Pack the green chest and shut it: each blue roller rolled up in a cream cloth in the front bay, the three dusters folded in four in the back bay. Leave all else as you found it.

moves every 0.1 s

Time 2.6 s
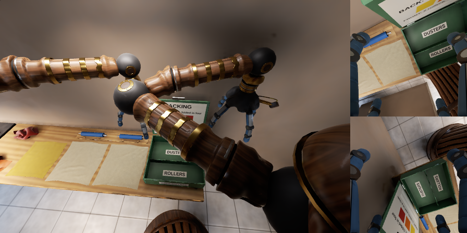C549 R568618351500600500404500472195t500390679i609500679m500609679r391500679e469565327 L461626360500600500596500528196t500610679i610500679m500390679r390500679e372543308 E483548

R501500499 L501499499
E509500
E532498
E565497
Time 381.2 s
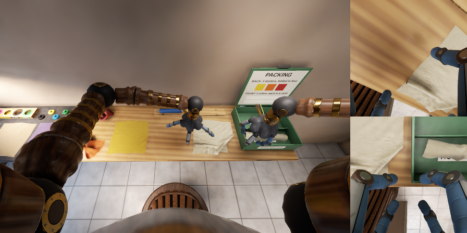C557 R609673330500600500570501429069t500456679i544500679m500545679r456500679e667540269 L526696350500600499522501598126t500573679i646500657m500428679r354500657e424603345 E500556

R495499495 L523511497501493499500t500502500m500497500
R495499496 L520511497501493499500t500507500m500492500
R496499497 L516511498500493500500t500503500m500497500
R497499497 L510511499500493500500t500508500m500492500
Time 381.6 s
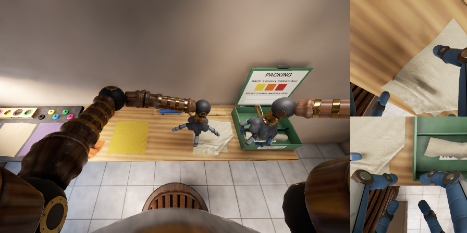C557 R607673329500600500570501429069t500456679i544500679m500545679r456500679e667540269 L535701349499600499511501599138t500579679i646500657m500421679r354500657e434607344 E500556

L506511498501493499500
L502512498501495499500
L500512499
L499512499
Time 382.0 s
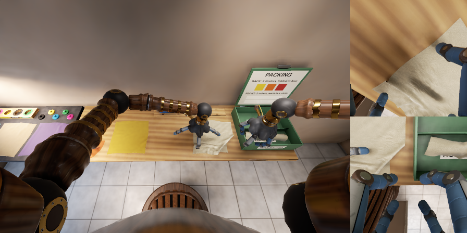C557 R607673328500600500570501429069t500456679i544500679m500545679r456500679e667540269 L537707349500600500504500600149t500584679i646500657m500416679r354500657e436611342 E500556

L499511499
L499508499
L499505499
L499504499
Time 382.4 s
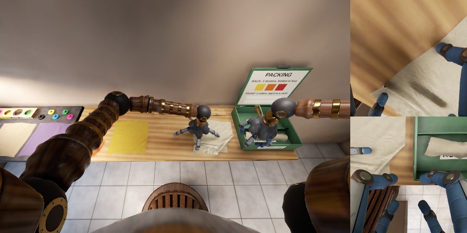C557 R607673328500600500570501429069t500456679i544500679m500545679r456500679e667540269 L537711349500600500504500600149t500584679i646500657m500416679r354500657e436613341 E500556

hold
L499502499
Lt500501499
hold
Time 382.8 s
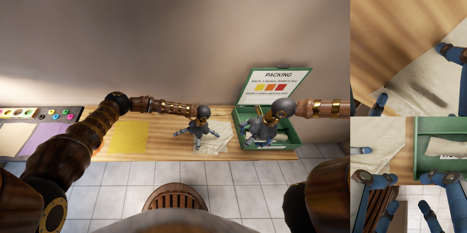C557 R607673329500600500570501429069t500456679i544500679m500545679r456500679e667541269 L537711349500600499504501600150t500585679i646500657m500416679r354500657e437613342 E500556

Lm500499499
hold
R496500498 L496502499
R493501497 L493501499e496504498
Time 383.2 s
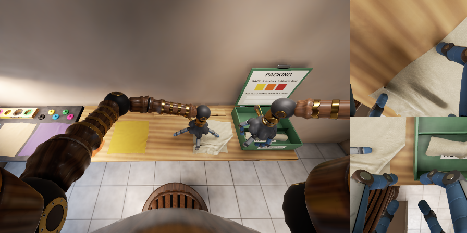C557 R606674328500600500570501429069t500456679i544500679m500545679r456500679e667541270 L537711349500600500504500600151t500585678i646500657m499415678r354500657e436613342 E500556

R491502496 L490501499m501500501
R489502495 L488501499t500500501
R486503495499500499500 L485501499
R483504495498500498500 L483501499t500499501
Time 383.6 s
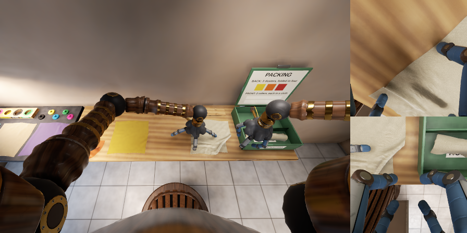C557 R601675327501600499570499429069t500456679i544500679m500545679r456500679e666543273 L532711349500600500504500600153t500586679i646500657m499414678r354500657e432613341 E500556

R480505494 L480502499m501502501
R478506494499500498500 L477502499
R476507493498500498500 L474502499m502502501
R473508493498500498500 L472502499t500499500
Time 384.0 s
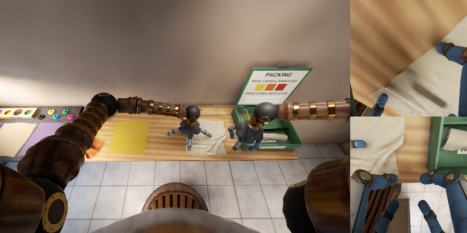C557 R592678324503600497570496429069t500456679i544500679m500545679r456500679e664549281 L523711349501600500504500600152t500585679i646500657m499414679r354500657e423613340 E500556

R472509494 L470502499m503502501
R471509493498500499500 L469502500t500497500i499500501m502505501r501500501
R471509493498500498500 L470502500t500494500i495500504m501510500r505500505
R471510493498500498500 L470502499t500491500i492500506m501514500r507500506
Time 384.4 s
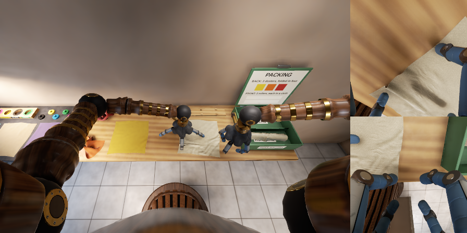C557 R580683322506600494570492429069t500456679i544500679m500545679r456500679e660557293 L511711349501600500504500600143t500582679i643500660m499419679r356500659e412612338 E500556

R471510493 L471502499i492500506r508500506
R472510494499500498500 L472502499t500495500i492500506m501507500r508500506
R473510494498500498500 L475502499t500497500i492500505r508500506
R475510495498500498500 L477502499i494500504r508500505
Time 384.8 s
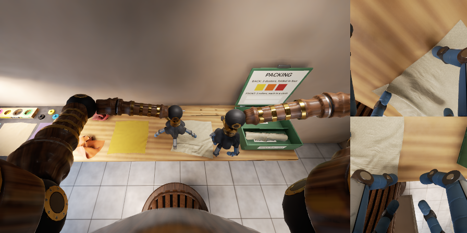C557 R568688319508599492569488429069t500456679i544500679m500545679r456500679e653567305 L500711349501600500504500600128t500575679i633500667m499428678r366500667e402610335 E500556

R478509496 L480502499t500496500i496500503m501503500
R481509497499499499500 L484502499i500500501m501502501r500500499
R483509498 L487502499i504500498r495500497
R484510498 L489502499t500498500i506500496r493500495
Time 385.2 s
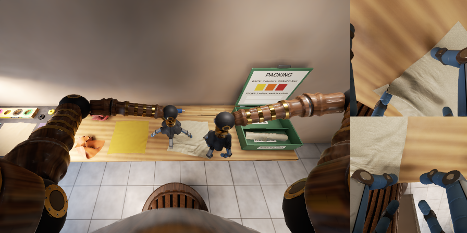C557 R561692318510599490570486430069t500456679i544500679m500545679r456500679e646574313 L495711349500600500504500600123t500572679i634500667m498430679r367500667e397609334 E500556

R485510499 L490502499t500498500i506500496m502501500r493500496
R486510499 L491502499i506500496r494500496
R489508500 L493502499i504500497r495500497
R492506500 L495502499t500499500i503500498r497500498
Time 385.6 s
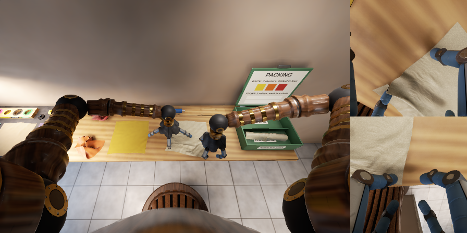C557 R556696319510599490570486430069t500456679i544500679m500545679r456500679e642580316 L492711349500600500504500600121t500570679i640500663m498431678r359500662e394608333 E500556

R496503499 Li503500497r498500498
Lr497500498
R499499499 Lm502501501
hold
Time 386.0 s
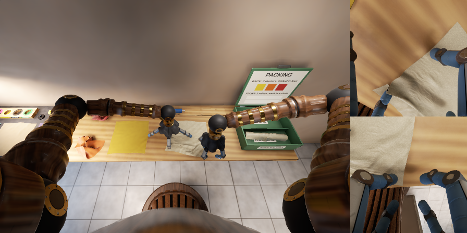C557 R555697319509599491570487430069t500456679i544500679m500545679r456500679e641581317 L492711349500600500504500600120t500570679i640500663m498431678r357500660e394608333 E500556

Lr499500499
L498502499t500499500i505500496
R499501497 Li503500497
R499504494 L498501498503500500500i505500496m502500500r499500499
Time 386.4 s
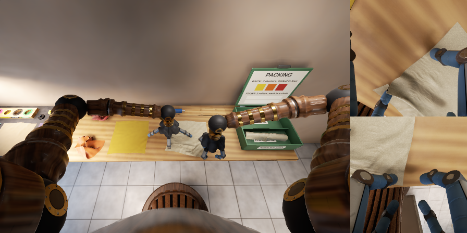C557 R555697318509599491570487430069t500456679i544500679m500545679r456500679e641581317 L492711349500600500504500600120t500570679i641500662m498431678r357500660e394608333 E500556

R499506490 L499499498505500500500i505500496r498500498
R498508488 L499499499505501500500i505500496
R498509488 L499498499505501500500i504500496m502499501r498500498
R499510488 L499498499505500500500
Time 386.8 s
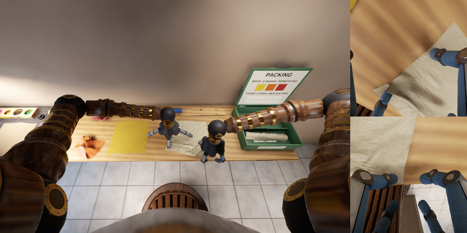C557 R555701313509599491570487430069t500456679i544500679m500545679r456500679e641585316 L492710349501600506504494600119t500570679i644500659m499431678r355500658e393608332 E500556

R499510490 L500498498505500500500i502500498m502499501
R498509492 L500499498505500500500i504500496
R499509495 L499500498505500500500
R500509498 L499501497m500499501
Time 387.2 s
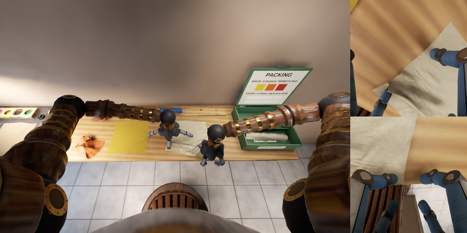C557 R554706311509599491570487430069t500456679i544500679m500545679r456500679e640588315 L492709349501599511504489599119t500570679i643500660m501431679r354500657e393608332 E500556

R499509500 L499501496m500498501
R499508499 L499502495
R499507499 L499502494
R500505499 L499501493m500494501
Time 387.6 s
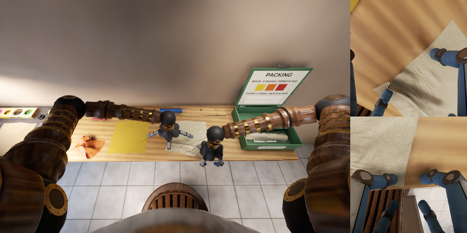C557 R554709311509599491570487430068t500457679i544500679m500545679r456500679e640591315 L492709347501599511504489599116t500570679i643500660m501434679r354500657e393608332 E500556

R500503499 L499501492m499493501
L499502492m499492501
L500502492
Rt500498501 L499502491m499492501
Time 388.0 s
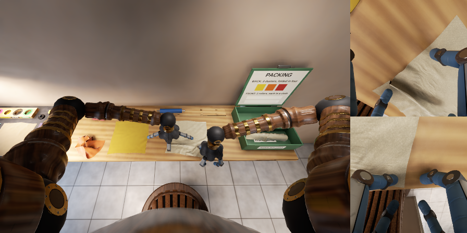C557 R554709311509599491570488430068t500457678i544500679m500545679r456500679e640591315 L493709344501599511504489599117t500570679i643500660m500433679r354500657e393609332 E500556

L499502490m499491501
Rt500497501 L498502489
L498502489m500491501
L498502489m500491501
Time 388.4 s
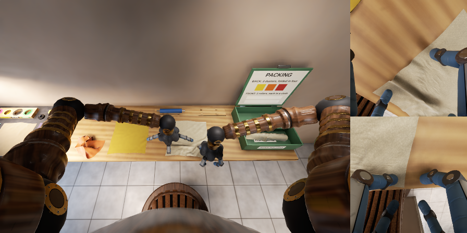C557 R554709311509599491570488430068t500457678i544500679m500545679r456500679e640591315 L492709341501599511504489599119t500570679i643500660m499432679r354500657e392610331 E500556

Rt500497501 L499502489
L500502489m501491500
Rt500496501 L500502490
L500502490
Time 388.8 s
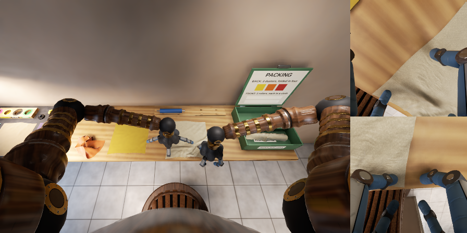C557 R554709311509599491570488430069t500456678i544500679m500545679r456500679e640591315 L492709337501599511504489599122t500570679i643500660m500429678r354500657e392611330 E500556

Rt500496502 L501502491m500493501
R501501498 L502502492m500494501
R502501496 L502502492m499495501
R503502494 L502502492
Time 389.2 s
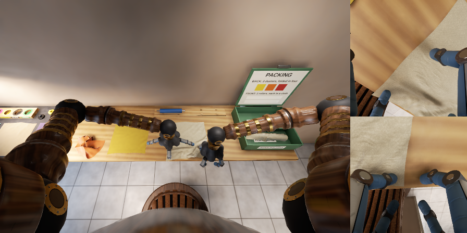C557 R555709310509599492570488430070t500455679i544500679m500545679r456500679e641591314 L493709334501599511504489599122t500570679i643500660m501428678r354500657e392612330 E500556

R504502493 L503502492m498496501
R505502492 L503502493
R506503491t500499501 L503502493
R506503491 L503502494m498496501
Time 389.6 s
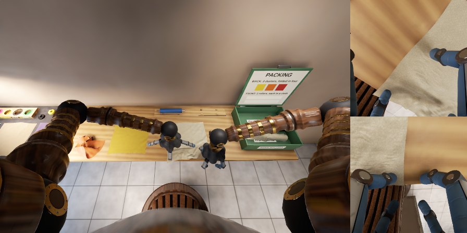C557 R557709308508599492570488430071t500454679i544500679m500545679r456500679e642591313 L495709331500599511504489599121t500570679i643500660m501429679r354500657e394613330 E500556

R506503492t500500501 L503502494
R505503493 L502502495
R503503494498501498500t500501500 L502502496m497496502
hold
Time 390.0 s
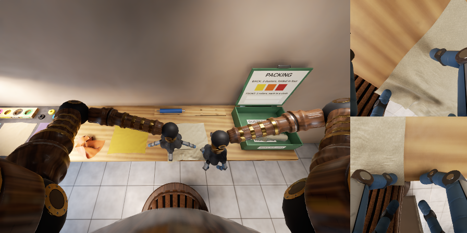C557 R558709306508599492570488429070t500455679i544500679m500545679r456500679e644590311 L496709330500599511504489599120t500570679i643500660m501430679r354500657e395614330 E500556

hold
R501502498 L500502499m496495501
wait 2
R501502497
R501502496 Lm496495500
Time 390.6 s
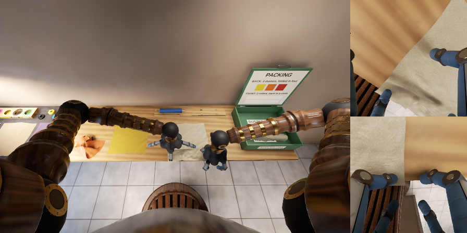C557 R558709306509599491570487429069t500456679i544500679m500545679r456500679e644590311 L496709330500599511504489599120t500570679i643500660m501430679r354500657e395614330 E500556

R501502495
R500501495 L500501499t500498500i503500498m498500500
R500495496 L500496499t500495500i502500498m500506500r501500501
R500488498t500498500 L499490499t500490499i498500502m501516498r506500505
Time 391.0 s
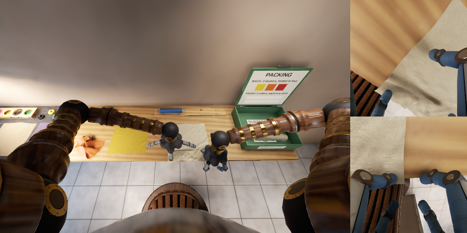C557 R558708304509599491569487429070t500455679i544500679m500545679r456500679e644590311 L496707330501599511504489599115t500566679i645500659m499432679r354500658e395613330 E500556

R500481500t500500499 L499483499t500484498i492500506m501525496r508500506
R499478501 L498481498500501500500t500499500i501500499m501500500r499500499
R497480503501505500500t500501500 L495484498499504500500t500503501m500494501
R495484506502509501500t500499500i501500500r499500500 L490487498499507501500t500504501i506500495m500492502r495500496
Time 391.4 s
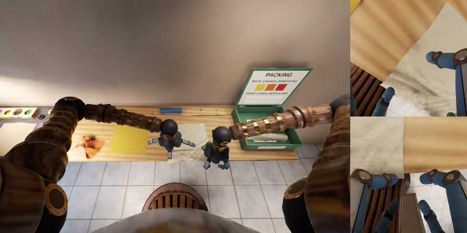C557 R558699306509599491566488426070t500456679i544500679m500545679r456500679e645585311 L494700330501599511508489599103t500561678i644500659m500439678r356500659e393610331 E500556

R492485510502511501500t500499500 L483489496498509501500r498500498
R488485514502512501500 L475489496498509501500t500498500m500502500r499500499
R485486519502512501500 L468490494497509500500t500498500m500504500r499500500
R482487522503511501500i501500500m500501500r499500500 L463490494497509500500t500493499i495500504m500511498r503500503
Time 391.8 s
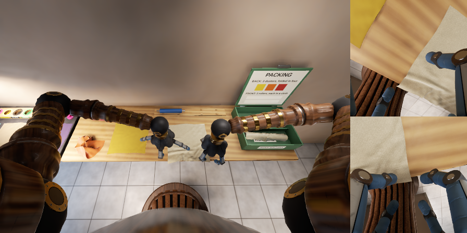C557 R553693313505600493552491415071t500455679i545500679m500545679r455500679e645585311 L483696328501600508522492597099t500559679i646500658m500441679r354500657e383601330 E500556

R480488524503511501500 L461491493498509501500t500496500i500500499m500504500r500500501
R479488526503511501500 L460492492498509501500t500495499i499500501m500506499r502500502
R479489528502511501500 L460493492497509501500t500500501i503500498m500500501r498500499
R478490529502511502500t500499500i501500500m500501500r499500500 L462493492497509501500t500499500m500503500r500500499
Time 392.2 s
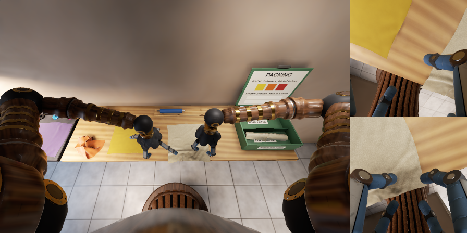C557 R544688326503600495537495407071t500454679i546500679m500546679r454500679e641587315 L466692325501600504536496593089t500555678i646500658m500447678r354500658e369589323 E500556

R478492530503511502500 L466494493497509501500t500493499i495500504m500511498r502500502
R479494529503511501500 L470495494498508501500t500496500i499500500m500503500r499500499
R480496528503511501500e484512511 L477497494498508501500t500497501i501500499
R481497526503511501500t500499500i501500500m500501500r499500500 L483498495498508501500t500499500i502500498m500502500r497500497
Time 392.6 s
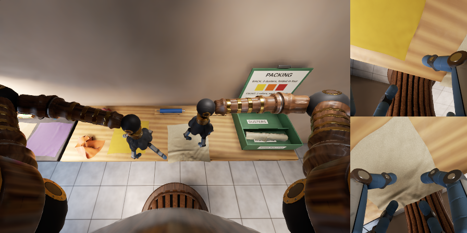C557 R535686339501600499520498402073t500454679i547500679m500546679r453500679e635591321 L454691322500600501548499588080t500550679i645500658m500451678r357500660e359579317 E500556

R482498525503512502500 L489499496498506501500t500499501i502500498m500500501r497500497
R482499526503513502500 L494499497t500498500i500500501m500502500r498500498
R482500526503514501500 L496500497500501500500t500492498i496500504m500510497r500500499
R481500527503514501500t500499500m500501500 L496500496500501500500t500497500i501500500m500502501r497500497
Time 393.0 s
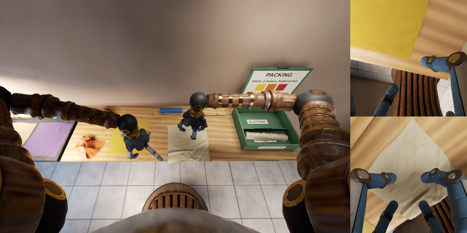C557 R526685351499600502500502400075t500453679i548500679m500547679r453500679e628595325 L451691321500600500552500586069t500545678i644500659m500457677r359500662e357576315 E500556

R480499528504514501500 L496499496500501500500t500497499i500500501m500504499r497500497
R479500529504514502500 L496499496t500501501i502500498m500497502r494500495
R479500530503514502500 L497500495500501500500t500499500i501500499m500502500
R480500529503513501500i501500500m500501500r499500500 L498500495t500494499i496500503m500509498r499500499
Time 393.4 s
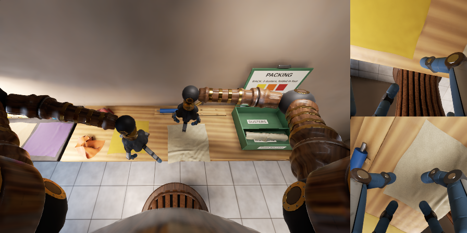C557 R517686364498600506478506403076t500452679i548500679m500548679r452500679e619599330 L449690320500600500553500585068t500545678i645500658m500457678r356500659e356575314 E500556

R480500529503513501500 L498499495500501500500t500501501i501500499m500499501r498500498
R480499529503514502500 L498499496t500496499i498500502m500506498r501500500
R481499527504514502500 L499500496500501500500t500501501i503500497m500497502r497500497
R482500526504514501500t500499501r499500500 L499500496t500498499i500500499m500503499r499500499
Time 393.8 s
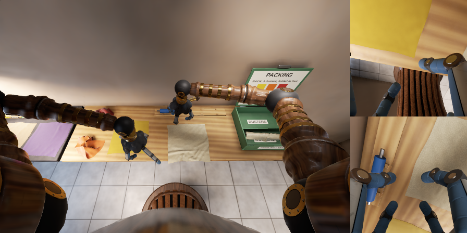C557 R508686377498599510458509409077t500452679i548500679m500549679r452500679e609601335 L448691318500600500554500584062t500542678i644500659m500461678r356500659e355574313 E500556

R483500526503514501500t500499501 L499499496500501500500t500493498i497500503m500510497r504500504
R484500524503513502500t500499500 L499499497t500497501i502500499m500500501r499500499
R486500522504513502500 L500499497500501500500t500499500i501500500m500502500r500500499
R488501520504514501500i501500500m500501500r499500500 Lt500503502i502500498m500496503r497500497
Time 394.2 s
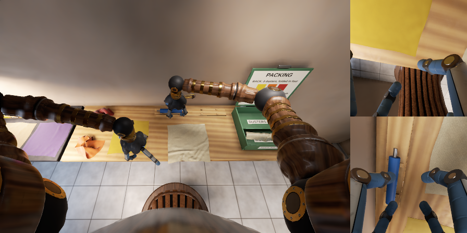C557 R502686388499599514440511421078t500451679i549500679m500549679r451500679e599603338 L448690317501600500555500583055t500539678i645500659m500464678r356500659e355574312 E500556

R489500517503514501500 L501499498500501501500t500499500i501500499m500501500
R491501515503512502500 L501500498t500493498i499500501m500509497r502500502
R493503514502508501500 L501500498500501500500t500499500i500500499m500501500r499500500
R493505512 Lt500501501m500497501
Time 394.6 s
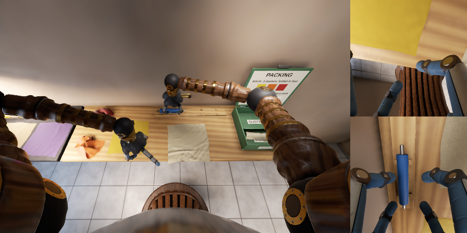C557 R497688396501599517429512431079t500451679i549500679m500549679r450500679e592605340 L448690317500600499556500583049t500536678i644500659m500467677r355500658e355574313 E500556

R494509511 Li501500499
R494512510 Li505500496
R495513509 Li505500496
R496513508
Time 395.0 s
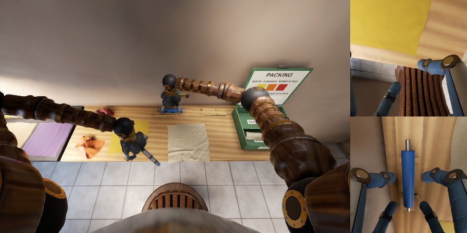C557 R495693400501599517429512431079t500451679i549500679m500550679r450500679e586606341 L448691317500600499556500583056t500538679i646500657m500463678r353500657e355574313 E500556

R498512505
R499509503501500501500
R500504501 L501499499
hold
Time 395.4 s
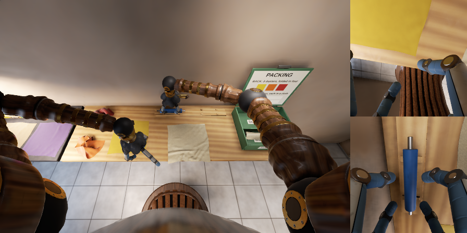C557 R494697402500599517429512431079t500451679i549500679m500550679r450500679e584608340 L448690317500600499556500583056t500538679i645500659m500463678r353500657e355574313 E500556

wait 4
R502499500
hold
hold
hold
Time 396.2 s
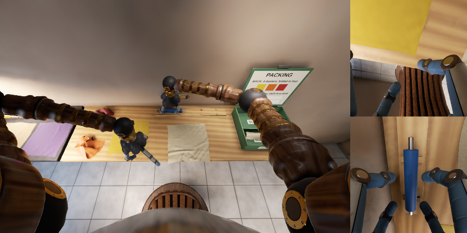C557 R494697402500598517429512431079t500451679i549500679m500550679r450500679e584608340 L448690317500600499556500583056t500538679i645500659m500463678r353500657e355574313 E500556

R501503499
R501507499
R501509500
R501511500r501500500
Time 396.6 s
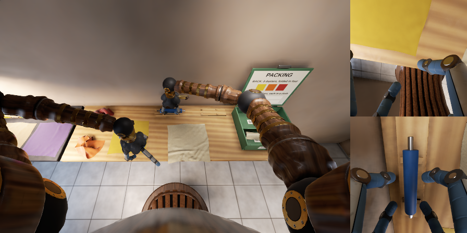C557 R494700403500598517429512431079t500451679i549500679m500550679r450500679e584609340 L448690317500600499556500583056t500538679i645500659m500463678r353500657e355574313 E500556

R501512500
R501512500
R501511500
R501509500
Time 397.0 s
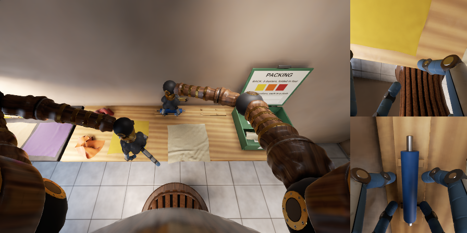C557 R494706403500599517429512431079t500451679i549500679m500550679r451500679e582611339 L448690317500600499556500583056t500538679i645500659m500463678r353500657e355574313 E500556

R501506500
R501504500
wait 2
Rt500503500i497500500m500497500r503500500
Rt500503499i495500498m500495498r505500498
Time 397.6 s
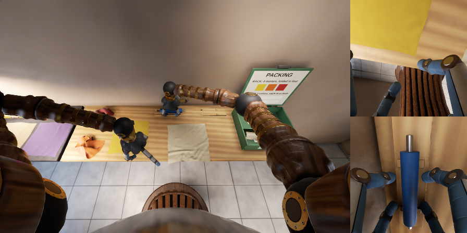C557 R494707403500598517429512431078t500451679i549500679m500549679r451500679e581612339 L448690317500600499556500583056t500538679i645500659m500463678r353500657e355574313 E500556

Rt500508497i487500496m500487496r513500496
Rt500501499i497500499m500497499r503500499
Rt500505499i493500498m500494498r507500498
Rt500508498i489500497m500489497r511500497
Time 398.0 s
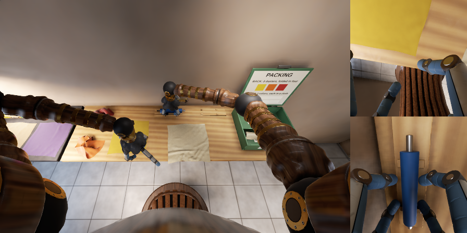C557 R494707403500598517429512431066t500456677i541500677m500541677r459500677e581612339 L448690317500600499556500583056t500538679i645500659m500463678r353500657e355574313 E500556

Rt500514496i481500493m500481493r519500493
Rt500511496
Rt500509497i486499494m500485494r515501494
Ri487499495m499487495
hold
Ri487498495r513502495
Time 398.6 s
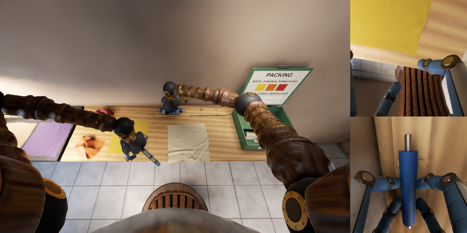C557 R494707403500598517429512431048t500465675i532501675m501533675r468499675e581612339 L448690317500600499556500583056t500538679i645500659m500463678r353500657e355574313 E500556

Rm497488495
hold
hold
hold
Rr513503494
hold
Ri487497494
hold
Rm496488495
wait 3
Ri487496494
Rr514504494
hold
hold
R501496499
R501493499m495488495
R501489499
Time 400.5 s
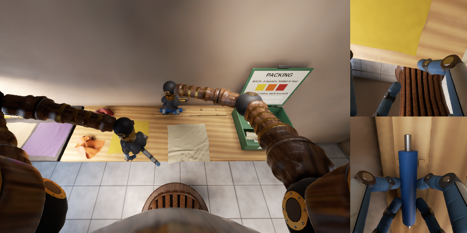C557 R494706403500598517429512431048t500465675i532501675m501533675r467499675e582612339 L448690317500600499556500583056t500538679i645500659m500463678r353500657e355574313 E500556

R501486498
R501484497i487496495
R501485497
R501486498
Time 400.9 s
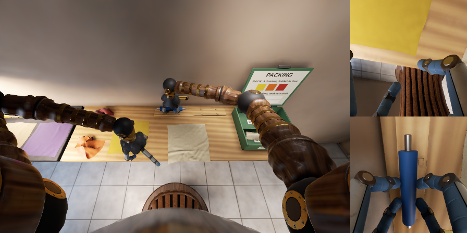C557 R494700403500598518429512431048t500465676i532501675m501533675r467499675e584610340 L448690317500600499556500583056t500538679i645500659m500463678r353500657e355574313 E500556

R501487497i487495494r514505494
R503487494499500500500
R505487490m495488495
R509487483499500500500
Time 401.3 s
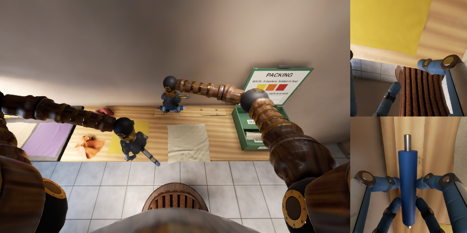C557 R496695400500599517429512431048t500465676i532501676m501533675r467499676e586608340 L448690317500600499556500583056t500538679i645500659m500463678r353500657e355574312 E500556

R512488476498500500500m494488495
R514489472498500500500r514505493
R514490469498500500500
R514492468497500500500
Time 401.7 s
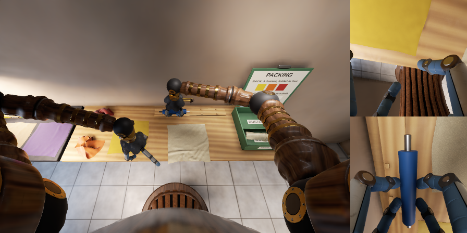C557 R501691387500599514429510431048t500465676i532501676m501533675r467499675e596608337 L448690317500600499556500583056t500538679i645500659m500463678r353500657e355574313 E500556

R514494469
R513497469497499500500
R513499468
R514501466497500499500i487495494
